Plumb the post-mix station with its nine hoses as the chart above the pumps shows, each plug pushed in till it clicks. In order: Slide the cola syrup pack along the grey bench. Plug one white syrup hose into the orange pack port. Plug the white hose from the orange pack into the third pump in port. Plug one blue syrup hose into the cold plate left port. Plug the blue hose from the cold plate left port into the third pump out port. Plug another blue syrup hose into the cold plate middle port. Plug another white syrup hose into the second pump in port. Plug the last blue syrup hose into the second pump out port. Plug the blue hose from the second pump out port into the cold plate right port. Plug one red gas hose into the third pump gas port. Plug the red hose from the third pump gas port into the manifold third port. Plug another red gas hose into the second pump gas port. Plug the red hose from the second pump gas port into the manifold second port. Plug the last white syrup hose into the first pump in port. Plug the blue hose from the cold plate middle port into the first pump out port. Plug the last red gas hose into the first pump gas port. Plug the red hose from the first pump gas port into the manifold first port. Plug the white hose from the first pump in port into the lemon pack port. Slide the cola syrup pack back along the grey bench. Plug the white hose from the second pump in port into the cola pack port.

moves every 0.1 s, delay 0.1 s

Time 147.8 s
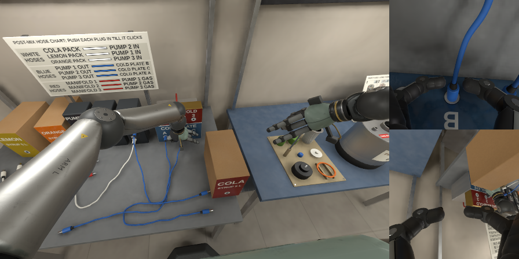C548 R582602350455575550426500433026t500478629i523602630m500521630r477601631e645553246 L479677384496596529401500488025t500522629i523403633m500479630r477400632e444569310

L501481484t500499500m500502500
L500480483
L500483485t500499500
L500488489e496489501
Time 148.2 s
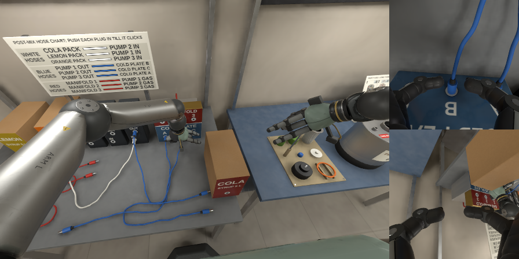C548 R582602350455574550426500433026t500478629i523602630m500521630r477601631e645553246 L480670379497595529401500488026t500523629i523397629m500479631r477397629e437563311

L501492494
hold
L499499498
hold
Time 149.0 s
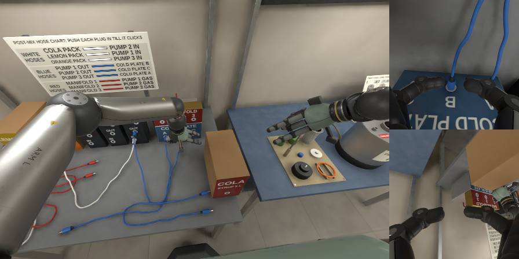C548 R582602350455575550426500433026t500478629i523602630m500521630r477601631e645553245 L480665374497596529401500488025t500522629i523397629m500479631r477397629e433559311

L469482470503500500500
L460485468503500500500e453483489
L457488468503500500500e454485486
L457490469503500501500e455489482
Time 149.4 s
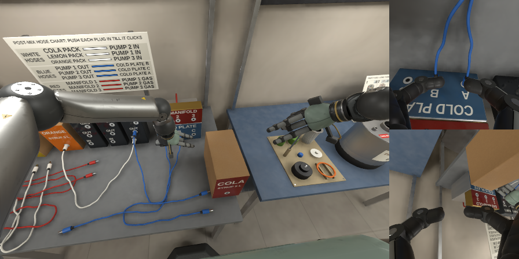C548 R582602350455574550426500433026t500478629i523602630m500521630r477601631e645553246 L469658363497594533401501488025t500522629i523397629m500479631r477397629e415551308

L457490468503500501500e456489479
L457490469504500501500e456490475
L458492469504500500500e457492472
L457491468503500501500
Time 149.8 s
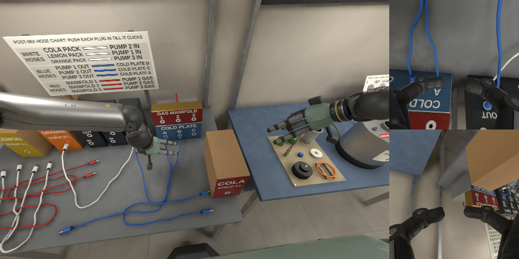C548 R583602350455574550426500433026t500478629i523602630m500521630r477601631e645553246 L451653350496592538401500488025t500522629i523397629m500479631r477397629e395546299

L458491468503500501500
L460491468504500501500e457503458
L464491469504500500500e459509456
L473492474503500501500e470509462
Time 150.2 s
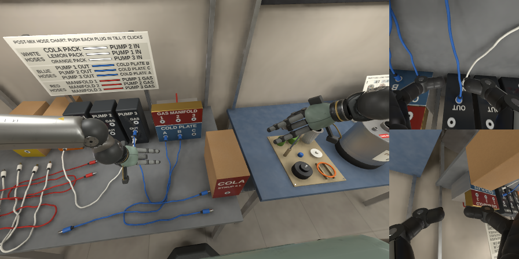C548 R583602350455574550426500433026t500478629i523602630m500521630r477601631e645553246 L433649337495590544401500488025t500522629i523397629m500479631r477397629e377545283

L482493481502500501500e482504474
L491496490
hold
hold
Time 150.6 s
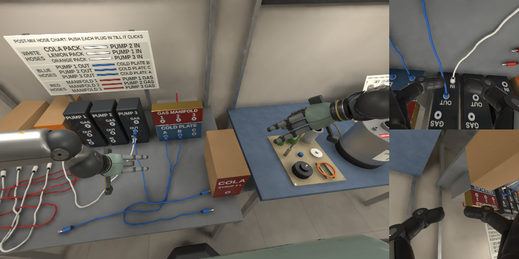C548 R583601350455574550426500433026t500478629i523602630m500521630r477601631e645553247 L425646329495588547401500488025t500522629i523397629m500479631r477397629e367546271

hold
hold
B500506500
B500517500
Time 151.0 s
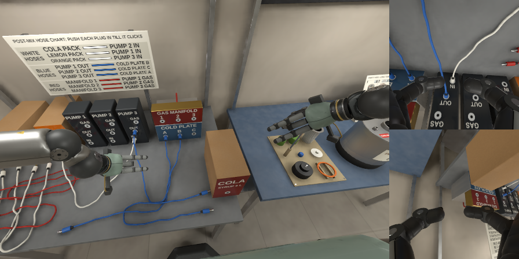C548 R583601350455574550426500433026t500478629i523602630m500521630r477601631e645553246 L425646328494588546401500488025t500522629i523397629m500479631r477397629e367546271

B500529499
L494501499501500499500 B500539499
B500549499
B500556499
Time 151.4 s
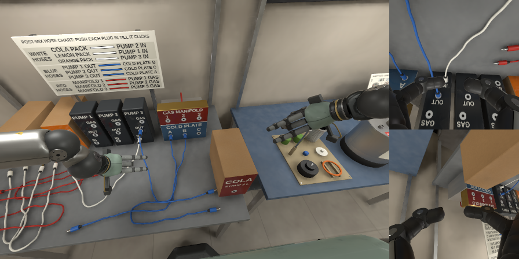C548 R582601350455574550426500433026t500478629i523602630m500521630r477601631e643553246 L424646328494588547401500488025t500522629i523397629m500479631r477397629e365546270

B500561499
B499565499
L501499499 B499567499
B500565499
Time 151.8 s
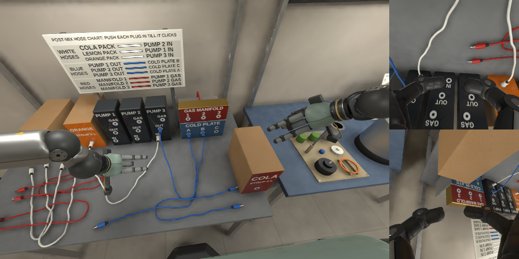C548 R583601350455574550426500433026t500478629i523602630m500521630r477601631e645553246 L425646329494588547401500488025t500522629i523397629m500479631r477397629e367546270

B500561499
B500555499
B500546500
B500537500
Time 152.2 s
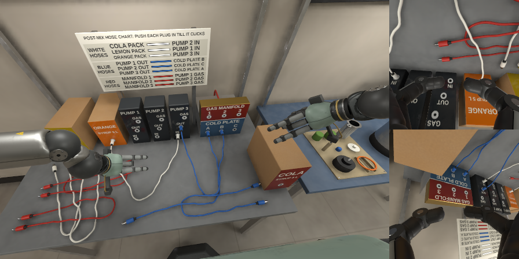C548 R583601350456575550426501433026t500478629i523602630m500521630r477601631e647553246 L425646329495588547401501488025t500522629i523397629m500479631r477397629e368546271

B499527499
B500515499
hold
hold
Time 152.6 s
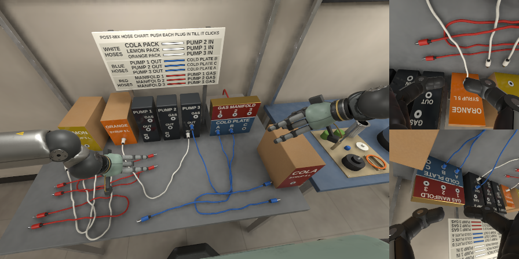C548 R583601350456575550426501433026t500478629i523602630m500521630r477601631e647553246 L426646329495588547401501488025t500522629i523397629m500479631r477397629e369546271

hold
hold
hold
hold
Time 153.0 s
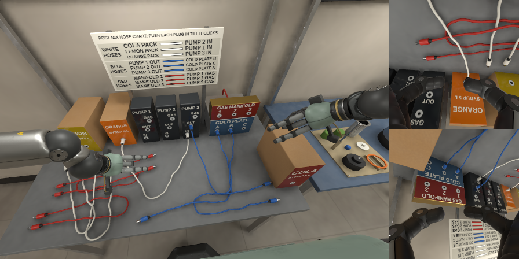C548 R583601350455574550426500433026t500478629i523602630m500521630r477601631e644553246 L425646329494588547401500488025t500522629i523397629m500479631r477397629e366546270

hold
hold
hold
Re500493501 L488505501498500499500e494500492
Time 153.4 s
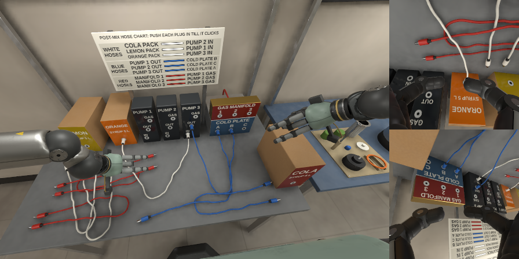C548 R583601350455575550426500433026t500478629i523602630m500521630r477601631e645553246 L425646329495588547401500488025t500522629i523397629m500479631r477397629e367546270

L474511502495500498500e487508479
L459515500493500498500e484512468
L451517497493500498500
L448515493493500497500
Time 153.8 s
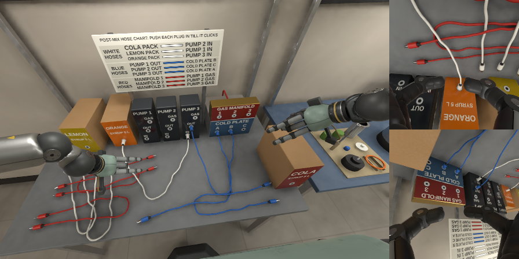C548 R583603350455575550426500433026t500478629i523602630m500521630r477601631e645553246 L415652329496591541401501488025t500522629i523397629m500479631r477397629e362551262

L447514489493500497500
L448512487493500498500
L449512487493500498500
L449512488493500498500
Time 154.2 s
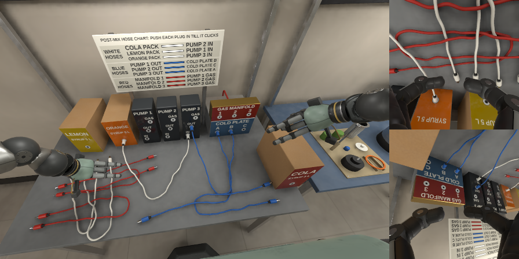C548 R583603350455575550426500433026t500478629i523602630m500521630r477601631e645553246 L392659325499595531401503488025t500522629i523397629m500479631r477397629e357554248

L448513488493499498500
L454516490494499499500
L460521493495500499500
L476523498497500499500
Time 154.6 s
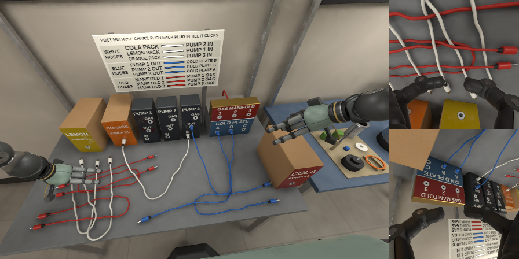C548 R583603350455575550426500433026t500478629i523602630m500521630r477601631e646553246 L371665320502598521401505487025t500522629i523397629m500480631r477397629e356555243

L490521502
L499512503
hold
hold
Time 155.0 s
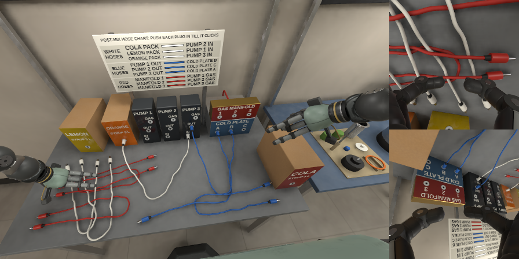C548 R583603350456575550426500433026t500478629i523602630m500521630r477601631e646553246 L364674320503598518401506487025t500522629i523397629m500480631r477397629e358558247

L500499498
hold
hold
L498506504500498500500t500497500m500504500
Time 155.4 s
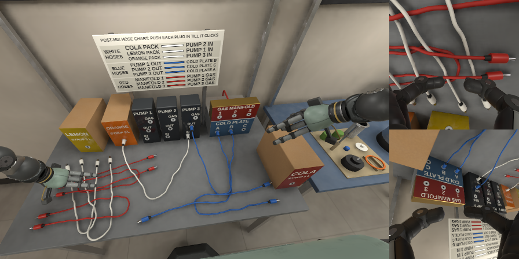C548 R583603350455574550426500433026t500478629i523602630m500521630r477601631e645553246 L364674320503598518401505487025t500522629i523397629m500480631r477397629e357558247

L496513508500496500500t500499499m500504498
L496517509500496500500t500492496i500503502m500514493r500503502
L496517508500497500500t500498500i500501500m500502500r500501500
L497515505500497500500t500498499m500504499r500501500
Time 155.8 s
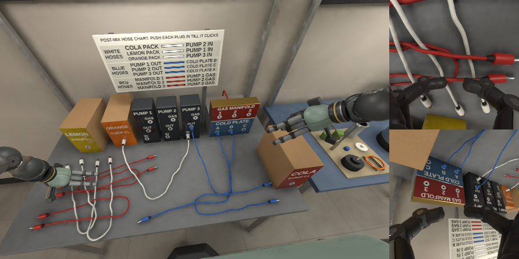C548 R583603350455575550426500433026t500478629i523602630m500521630r477601631e645553246 L363679323502598518402505483018t500520628i523398630m500485629r477398630e359560252

L498513502t500492497i500503503m500511495r500503503
L499510500t500500501i500498499m500496502r500498499
L500507500
L501504499t500504503
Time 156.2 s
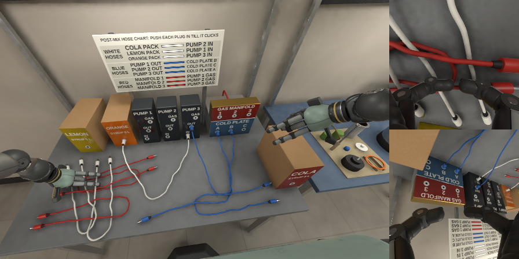C548 R583603350455575550426500433026t500478629i523602630m500521630r477601631e645553246 L362685325502598518402505480004t500515626i523399631m500493626r477400631e361563256

Lt500504502
L500501499t500504502
Lt500503502m500498501
hold
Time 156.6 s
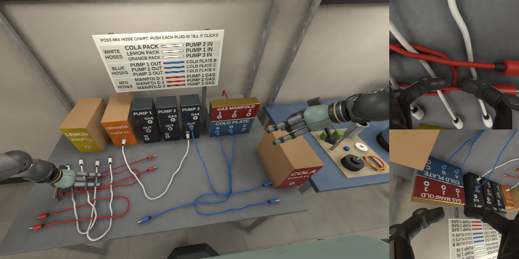C548 R583603350455574550426500433026t500478629i523602630m500521630r477601631e645553246 L362686325501598518402505480015t500517628i523397629m500484630r477397629e361564257

Lt500503503
hold
Lt500500502m500501501
Lt500495501m500504501
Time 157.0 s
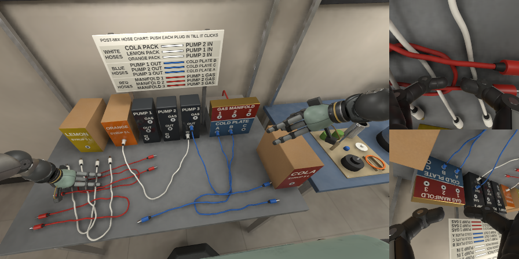C548 R583603350455574550426500433026t500478629i523602630m500521630r477601631e645553246 L362686325501598518402505480016t500518629i523397629m500484630r477397629e361564257

Lm500505500
Lm500506499
Lt500496500m500506500
Lt500501500m500505500
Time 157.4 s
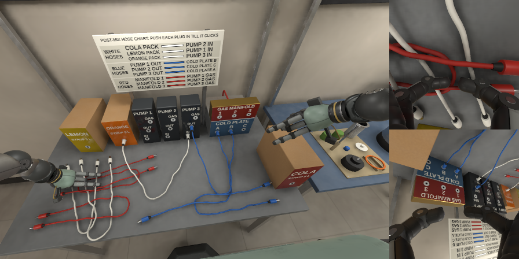C548 R583603350455574550426500433026t500478629i523602630m500521630r477601631e645553246 L361686325501598518402505480009t500514629i523397629m500488631r477397629e361564257

Lm500505500
Lm500506500
hold
Lm500506500
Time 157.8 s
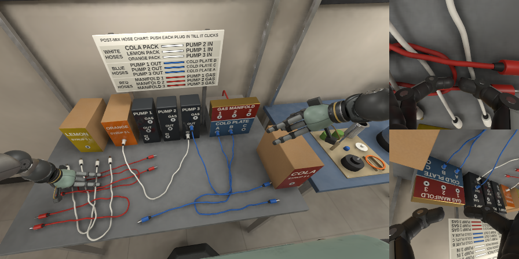C548 R583603350455574550426500433026t500478629i523602630m500521630r477601631e645553246 L362686325501598518402505480005t500515629i523397629m500493631r477397629e361564257

Lt500499500m500503499
Lt500496499i500501501m500504498r500501501
Lt500495498i500505504m500505496r500505504
Lt500495498i500507506r500507506
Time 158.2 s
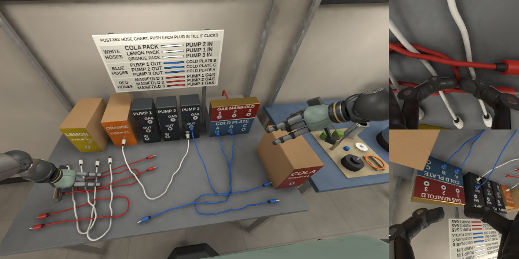C548 R583603350455574550426500433026t500478629i523602630m500521630r477601631e645553246 L362686325501598518402505480001t500515629i523397629m500496631r477397629e361564257

Li500507506m500505497r500507505
Li500506505r500506505
Li500506505r500506505
Lr500507504
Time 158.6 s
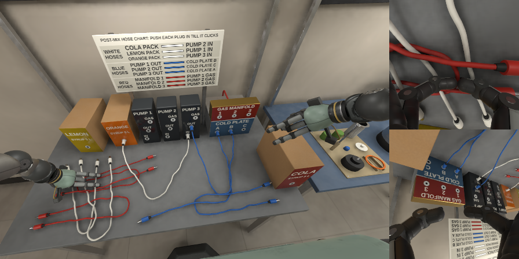C548 R583603350455574550426500433026t500478629i523602630m500521630r477601631e645553246 L362686325501598518402505480000t500514629i523403634m500496630r477405636e361564257

Lr500503502
Lr500502501
Li500504503r500505503
Lr500505503
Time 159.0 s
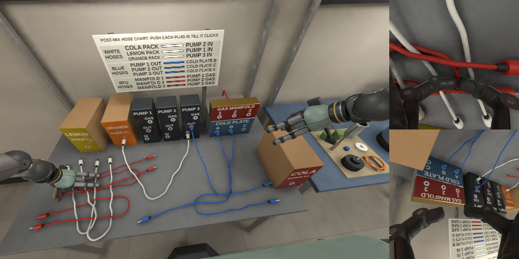C548 R583603350455574550426500433026t500478629i523602630m500521630r477601631e645553246 L362686325502598518402505480000t500514629i523404635m500497630r477410639e361564257

hold
Li500504503r500504502
hold
Lr500504502
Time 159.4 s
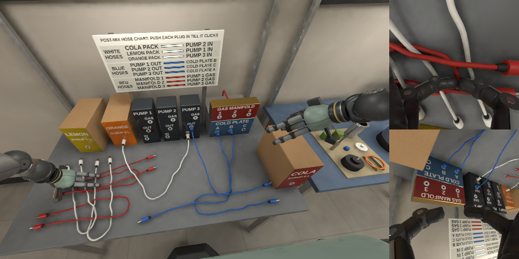C548 R583603350455574550426500433026t500478629i523602630m500521630r477601631e645553246 L362686325502598518402505480000t500514629i523405636m500497630r477412640e361564257

Lr500505503
Lt500494497i500503502m500508495r500503502
L499499499t500488493i500501501m500517487r500501501
L499496499t500481487i500502501m500526476r500502501
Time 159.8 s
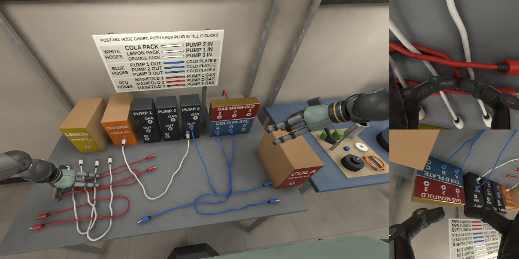C548 R583603350455574550426500433026t500478629i523602630m500521630r477601631e645553246 L362686325502598518402506480000t500514629i523405636m500497630r477413641e361564257

L499493500t500479485i500503502m500529472r500504502
L500491499t500479484i500505503m500530471
L500493499t500478483i500507504r500505502
Li500507504m500531470r500505502
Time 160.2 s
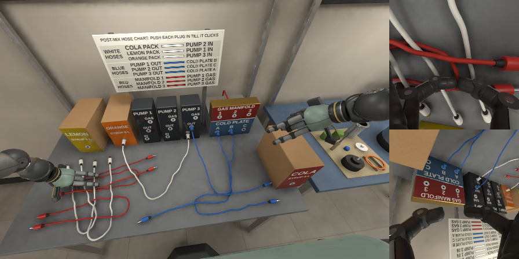C548 R583603350455575550426500433026t500478629i523602630m500521630r477601631e646553246 L362683325502598518402505480000t500512629i523408638m500497631r477416642e360563255

Li500507504r500505502
L500499499t500477482i500507504
Li500507503m500532469r500502501
hold
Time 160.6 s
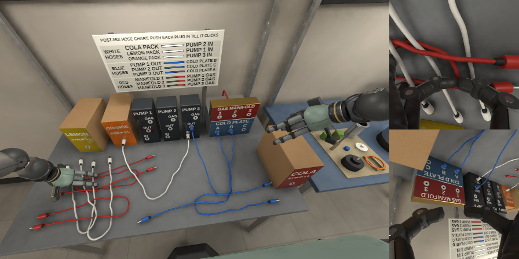C548 R583603350455575550426500433026t500478629i523602630m500521630r477601631e645553246 L362683325502598518402505480000t500512630i523415642m500497632r477421644e360562255

Lt500477481i500505502m500532468
Lt500476480m500532467
Li500503502
hold
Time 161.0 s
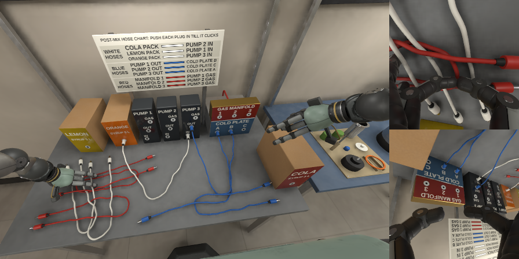C548 R583603350455575550426500433026t500478629i523602630m500521630r477601631e645553246 L362683325502598518402505480000t500512631i523420644m500497632r477422645e360562255

hold
hold
L496490499501501496500
L491482498502501491500
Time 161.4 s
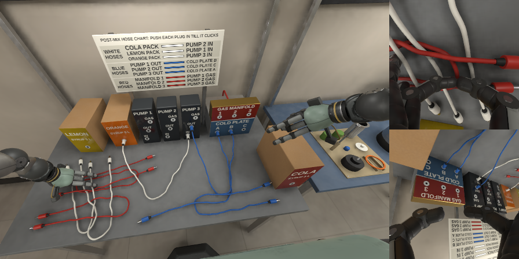C548 R583603350455575550426500433026t500478629i523602630m500521630r477601631e645553246 L362683325502598518402505480000t500512631i523420644m500497632r477422645e360562255

L484482496502501491500
L478488494501502493500
L475493495
L474497495500501499500
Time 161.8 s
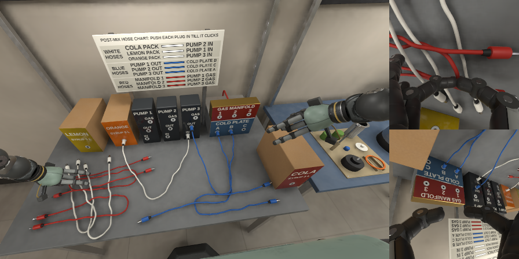C548 R583603350455574550426500433026t500478629i523602630m500521630r477601631e646553246 L356677324513597520403517483000t500512631i523422645m500497633r477422645e358560250

L474499495500501500500
L474499495500501500500
L474499495500501500500
L474499494500501500500
